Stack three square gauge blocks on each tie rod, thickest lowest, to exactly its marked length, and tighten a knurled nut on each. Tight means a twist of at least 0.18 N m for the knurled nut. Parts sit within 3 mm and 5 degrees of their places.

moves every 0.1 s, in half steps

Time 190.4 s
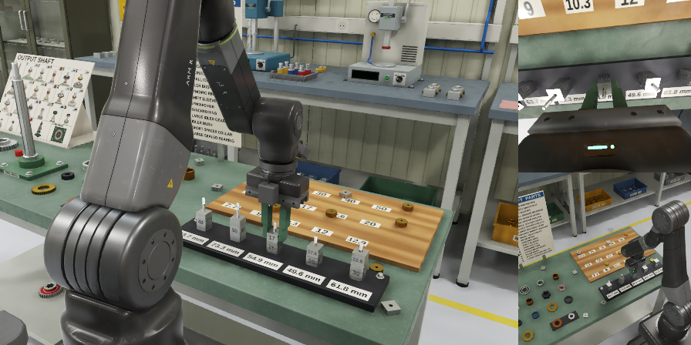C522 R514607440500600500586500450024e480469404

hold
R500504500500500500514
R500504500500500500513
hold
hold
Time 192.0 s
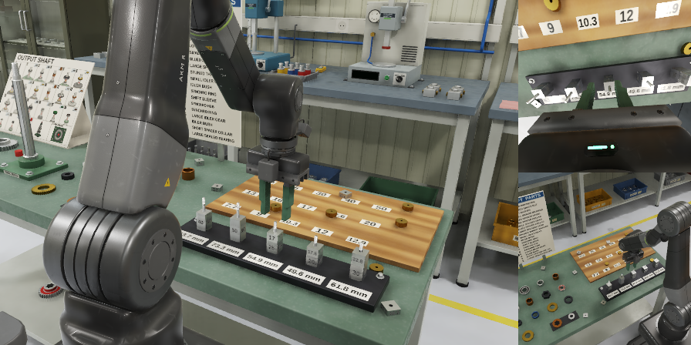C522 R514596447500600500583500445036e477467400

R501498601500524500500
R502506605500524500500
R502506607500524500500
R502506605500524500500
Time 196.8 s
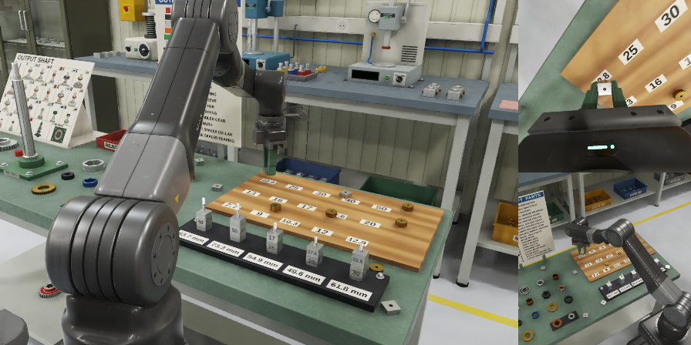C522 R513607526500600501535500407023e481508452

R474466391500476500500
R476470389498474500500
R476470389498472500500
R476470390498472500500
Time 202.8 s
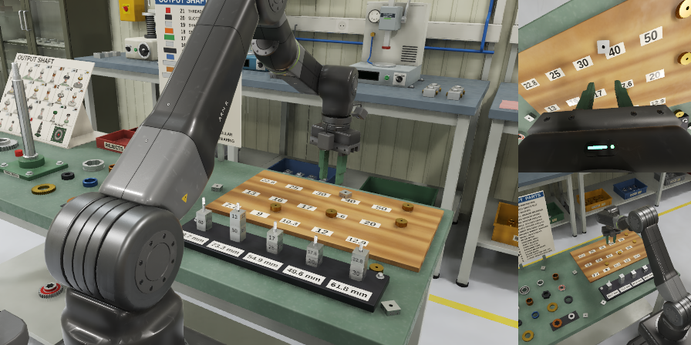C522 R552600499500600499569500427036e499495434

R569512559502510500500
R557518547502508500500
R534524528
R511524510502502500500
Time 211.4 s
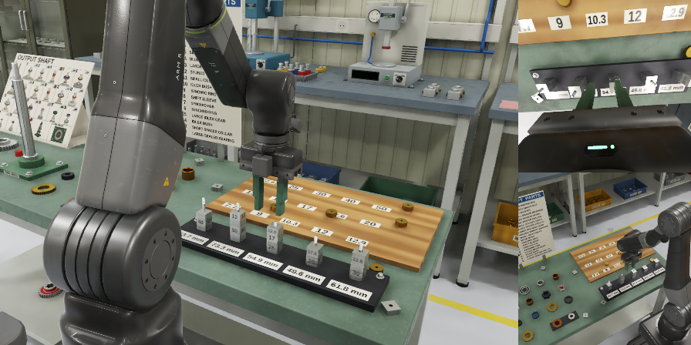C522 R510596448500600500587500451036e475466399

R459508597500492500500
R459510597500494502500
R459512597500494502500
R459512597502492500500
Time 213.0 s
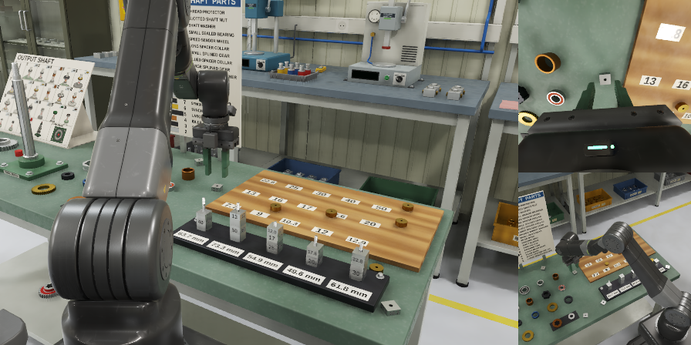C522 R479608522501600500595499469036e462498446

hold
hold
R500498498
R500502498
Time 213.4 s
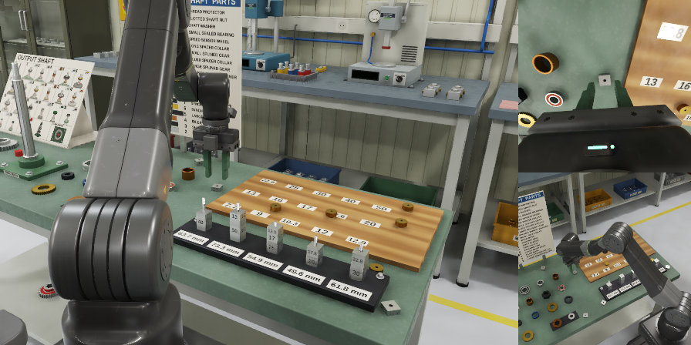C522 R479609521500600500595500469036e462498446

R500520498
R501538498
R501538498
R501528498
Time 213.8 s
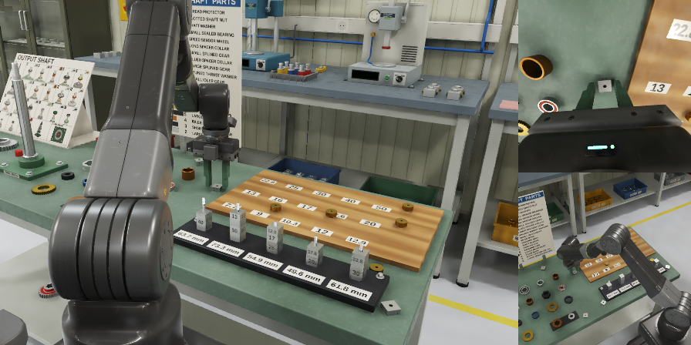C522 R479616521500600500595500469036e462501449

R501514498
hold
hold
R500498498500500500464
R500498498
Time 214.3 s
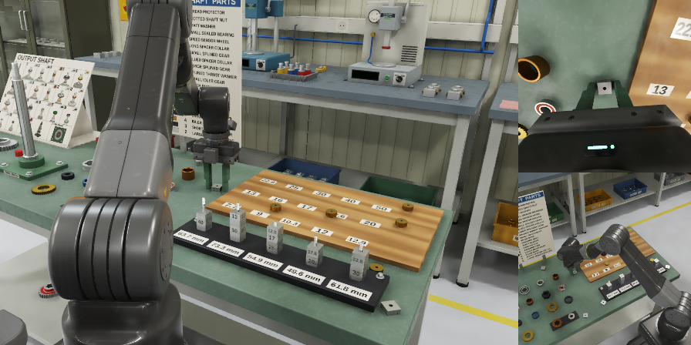C522 R479617521501600500595500469036e462502449

hold
hold
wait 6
R501496498
hold
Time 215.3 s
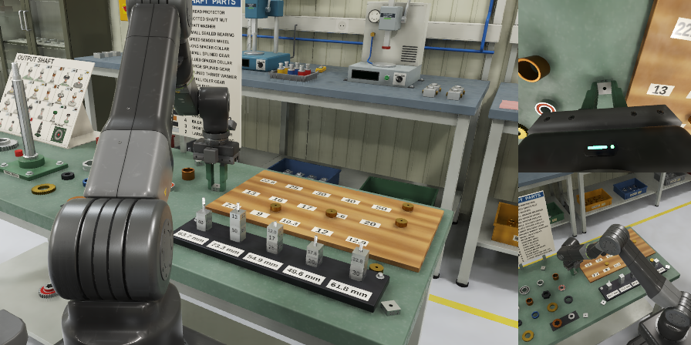C522 R479617521501600500595499469023e462502449

hold
R501498498
hold
R503496495
R510478483500502502500
R520462464
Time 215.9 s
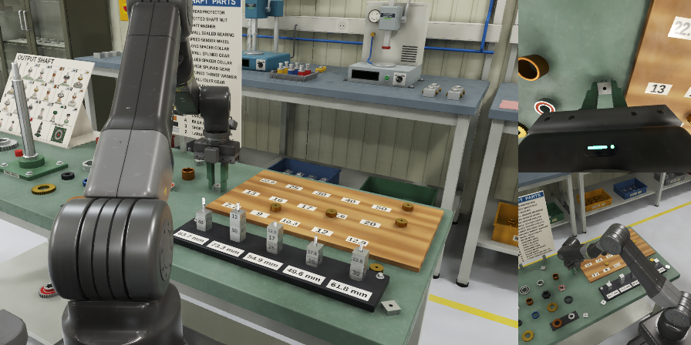C522 R479617521500600500595500469023e463501448

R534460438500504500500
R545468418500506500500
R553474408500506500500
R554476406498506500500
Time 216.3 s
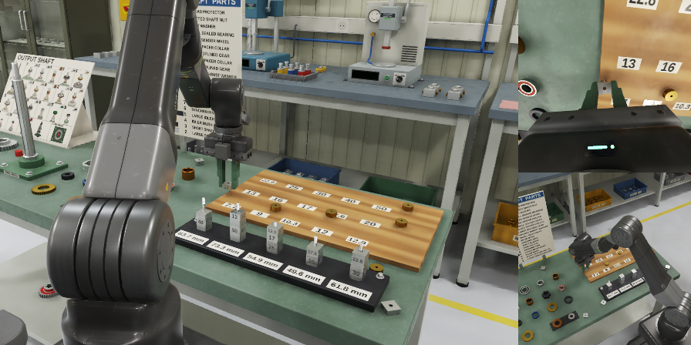C522 R489609505500600501594501465023e468489438

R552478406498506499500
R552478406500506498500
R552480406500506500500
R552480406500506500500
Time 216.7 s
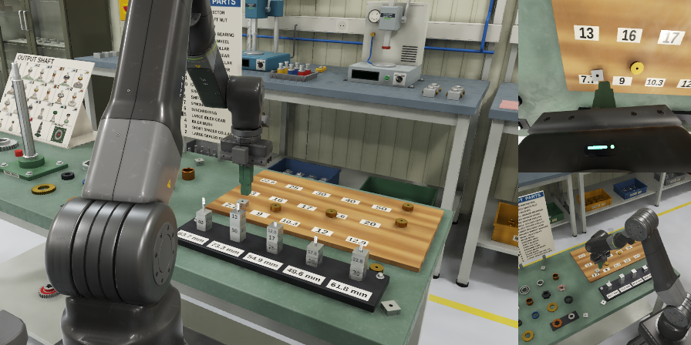C522 R500605485500600501592500461000e473480425

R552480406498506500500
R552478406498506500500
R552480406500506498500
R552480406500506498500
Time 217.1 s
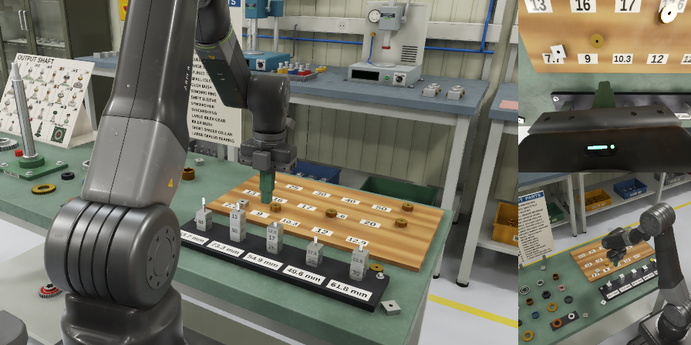C522 R511600465500600500590500457000e478473413

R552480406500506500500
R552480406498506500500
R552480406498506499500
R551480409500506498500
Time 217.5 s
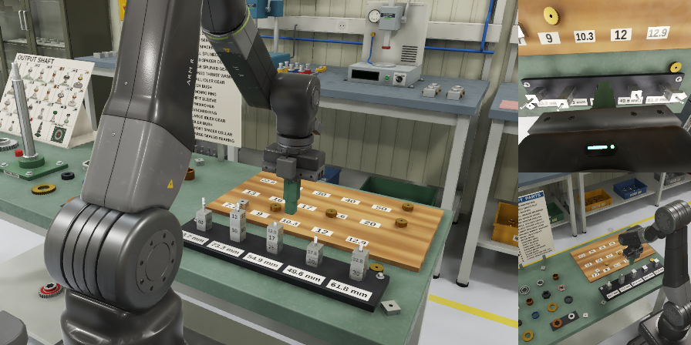C522 R523596445500600500588500453000e482468401

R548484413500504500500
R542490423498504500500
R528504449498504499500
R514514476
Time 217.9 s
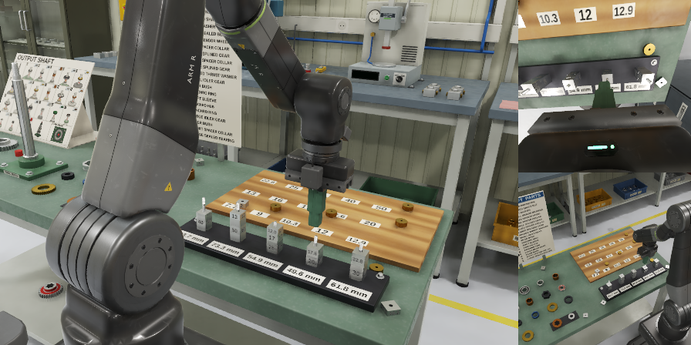C522 R532595430500600500587501450000e484466393

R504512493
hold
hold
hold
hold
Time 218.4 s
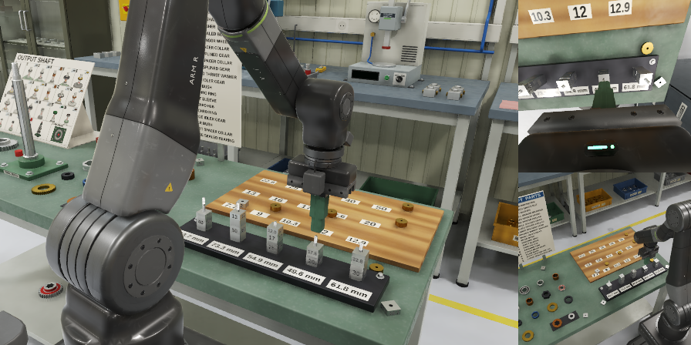C522 R532596429500600500586500450000e485466394

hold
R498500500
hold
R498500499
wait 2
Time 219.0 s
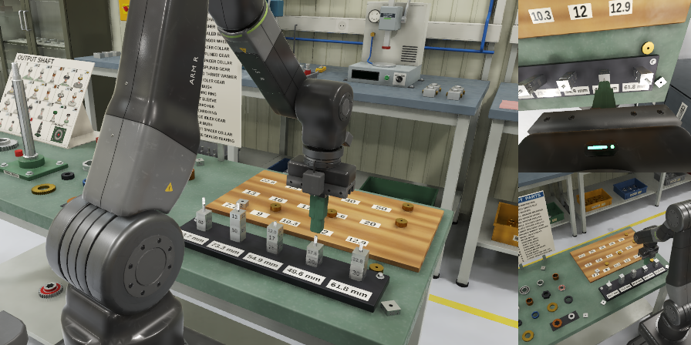C522 R532597429500600500586500450000e485466394

R490486517500498500536
R478474536500494500500
R464482561500492500500
R452498580500490500500
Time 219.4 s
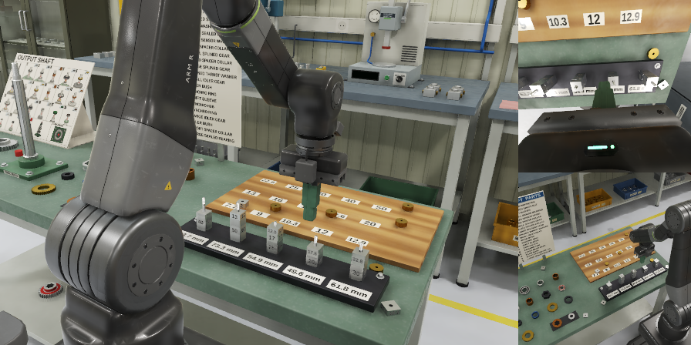C522 R528593436500600500588500453000e482466395

R447510590500490500500
R447512592502488501500
R449514590502488501500
R449514590500488500500
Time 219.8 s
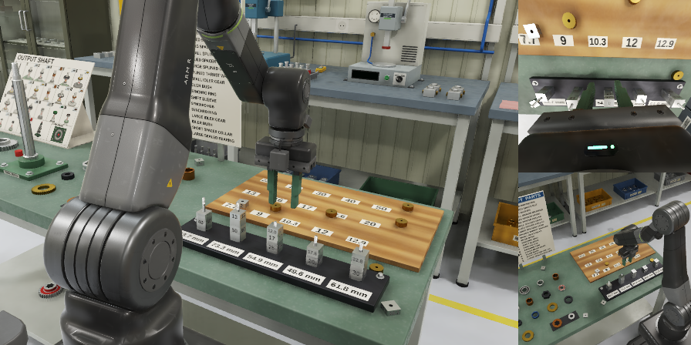C522 R517596456500600500592500460036e479469405

R447514590500488500500
R447514590502488501500
R449516590502490501500
R450516587502490500500
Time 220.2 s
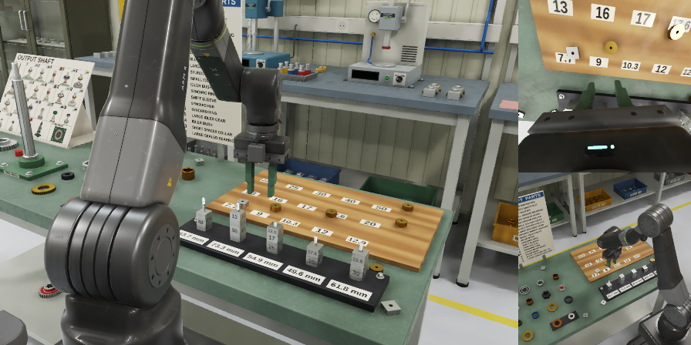C522 R505599475500600500595500468036e475475417

R452520580500490500500
R460522568500490502500
R475524541
R490522517502496500500
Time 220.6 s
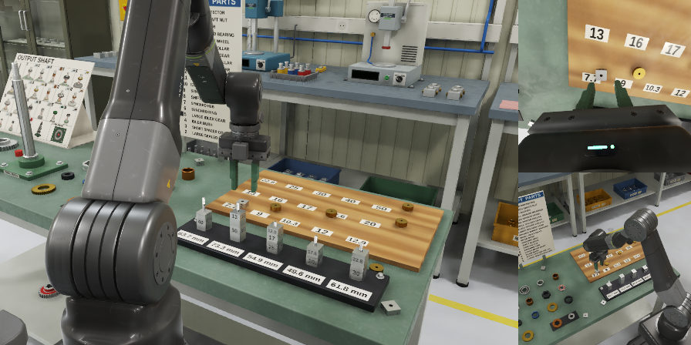C522 R497604490500600499597500474036e472481428

R499514502502498500500
hold
hold
hold
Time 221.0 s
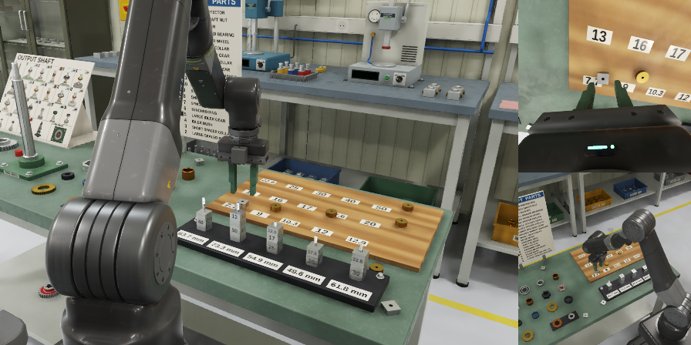C522 R497606490500600500597500475036e472482429

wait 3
R501496496
hold
R501498498
hold
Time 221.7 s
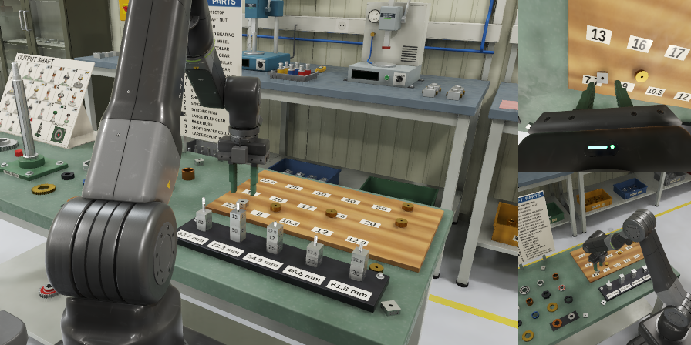C522 R497606490500600500597500475036e472482429

hold
R499520502500516500500
R496540507500528500500
R495542505500520500500
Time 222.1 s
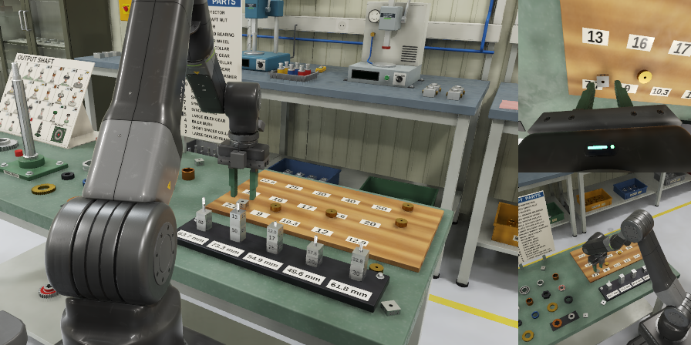C522 R497610491500600500594500465036e472485432

R498530500
hold
R501504498
hold
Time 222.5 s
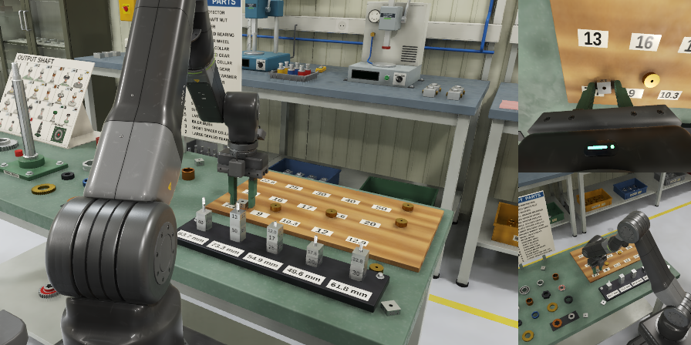C522 R497614491500600500593500463036e472487434

R500498498500500500464
R500498498
hold
hold
hold
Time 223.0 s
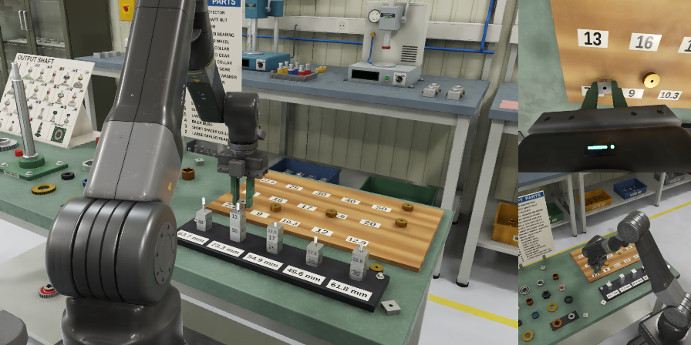C522 R497614491500600500593500463024e472487434

hold
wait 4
R508478483500502500500
R520460464500504500500
R534456438502504500500
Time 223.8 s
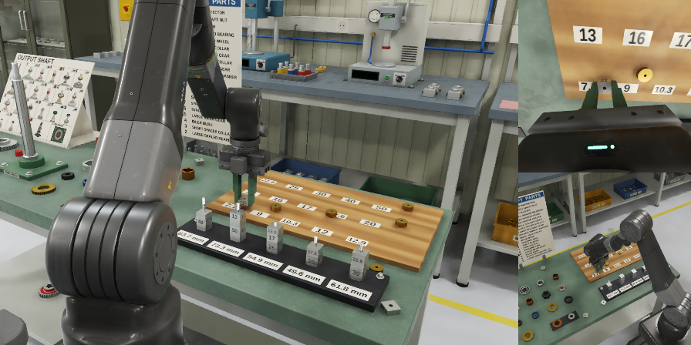C522 R498610488500600500592500461023e473484430

R545464418500504500500
R551470410500506500500
R553474408500506500500
R550474407500506500500
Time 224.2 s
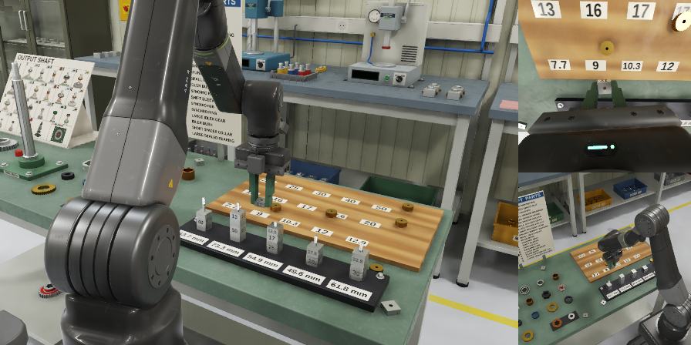C522 R509604470500600501591500458023e477475418

R550474407498506500500
R550474407498506500500
R552476406498506499500
R552476406500506498500
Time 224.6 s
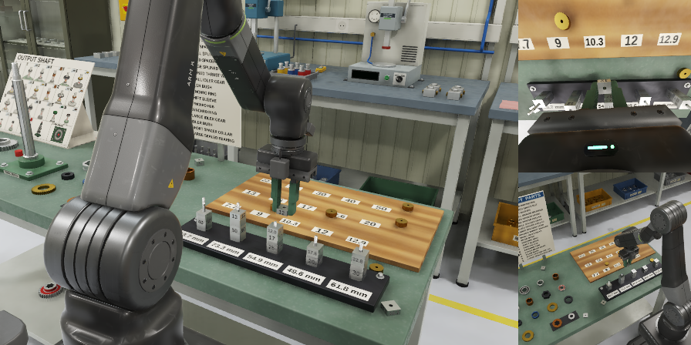C522 R520599450500600500589500454023e481469404

R551476409500506500500
R548480413500506500500
R542486423498504499500
R528500447498504499500
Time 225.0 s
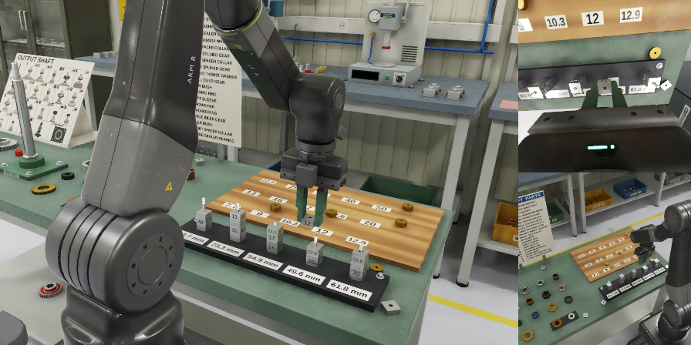C522 R530595432499600500587501450023e484466394

R514512476
R504512493
hold
hold
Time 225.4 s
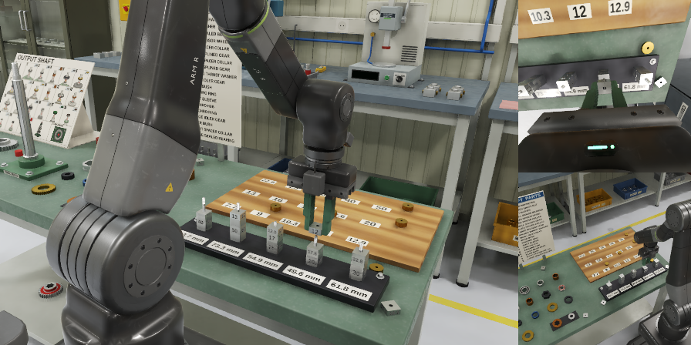C522 R532597429500600500586500449023e485466394

hold
hold
hold
R498500500
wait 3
R498502499
R497506497
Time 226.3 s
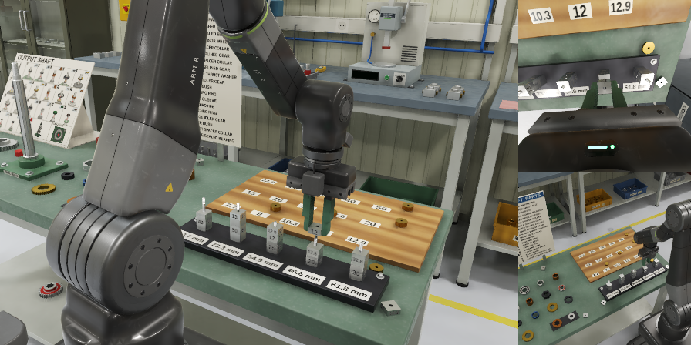C522 R532597429500600500586500449023e485466394

R497512497
R500516498
R500524500
R500528500
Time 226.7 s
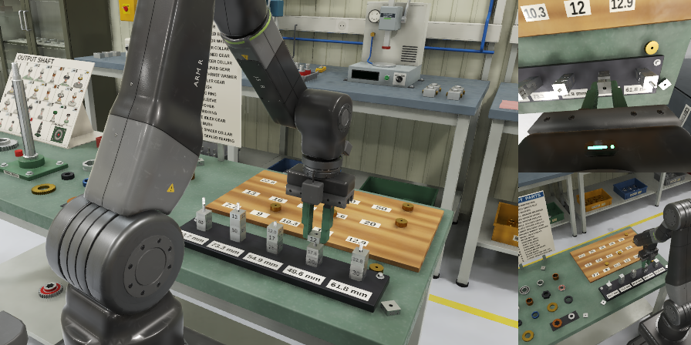C522 R532602429500600500586500449023e487468397

R498522500
R498512499
hold
hold
R500500498500500500515
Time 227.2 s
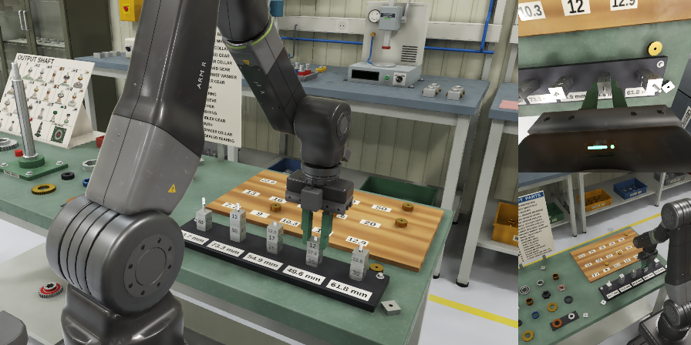C522 R532604429500600500586500449023e489469399

R500500498500500500513
hold
hold
hold
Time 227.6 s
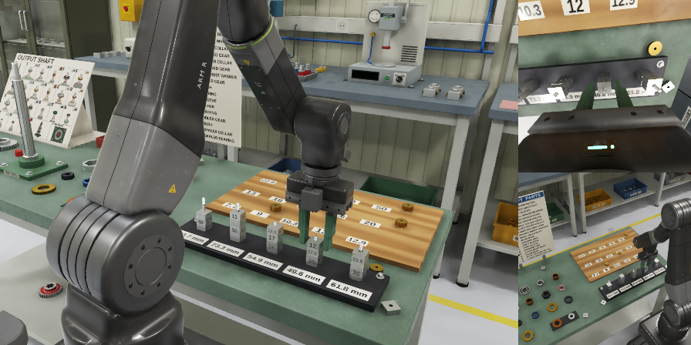C522 R532604429500600500586500449036e489469399

hold
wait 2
R501472498500500500493
R508446492500504500500
R533446467500526500500
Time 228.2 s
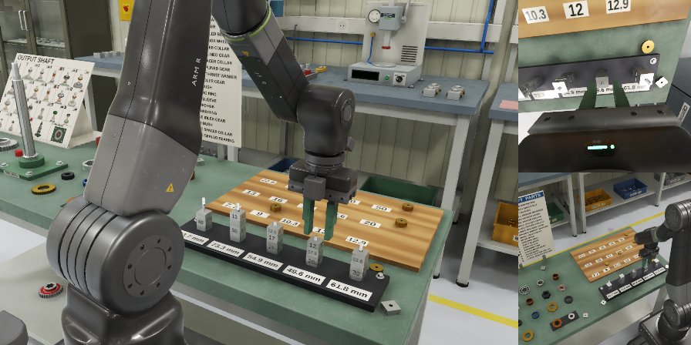C522 R533599428500600500586500448029e486467395

R557462442500550500500
R572476428500562500500
R578482426500562500500
R578486426500562500500
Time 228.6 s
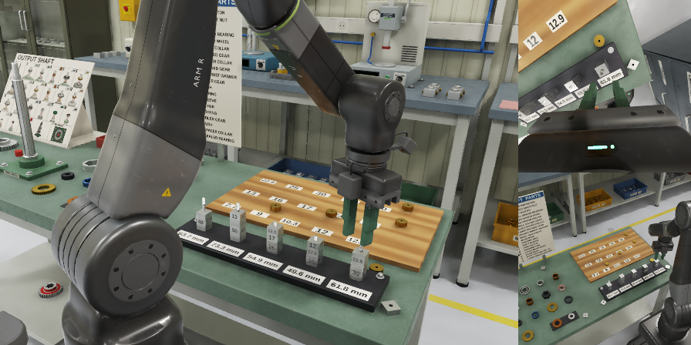C522 R549592413499600501554501416029e490466387

R576492427500562498500
R562520437498552499500
R548552453498540499500
R527574475500522498500
